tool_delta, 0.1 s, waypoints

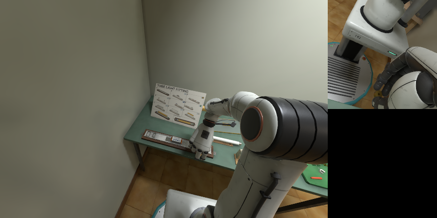R 219 653 331, -1 100 2, -50 1 -87, 11, tips 22 51 177, 34 84 178, 9 82 177, -14 57 90, -30 56 81. Base. Camera 752, 0 67 75, 100 0 0

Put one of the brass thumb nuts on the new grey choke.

R477478501503499478498t499502499i500499499m501501501r500500500l500500500 B500500500
